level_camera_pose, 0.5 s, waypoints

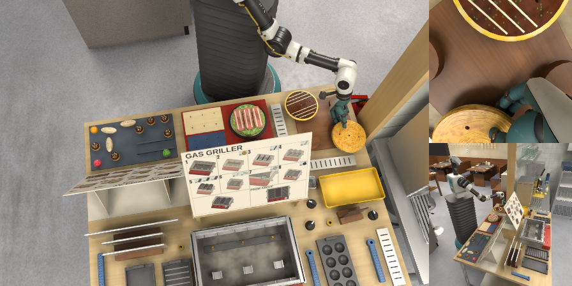R 510 1496 674, 35 53 -78, -22 85 48, 9, tips 15 35 123, 23 59 124, 6 59 124, -10 40 62, -21 40 56. Base. Camera 1538, -2 93 37, 100 2 0
R628874419535553422478585548009t500500500i500500500m500500500r500500500l500500500 B500500500

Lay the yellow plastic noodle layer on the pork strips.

R627867419541521411491598519000t502522491i498489497m500488495r500500496l500501496
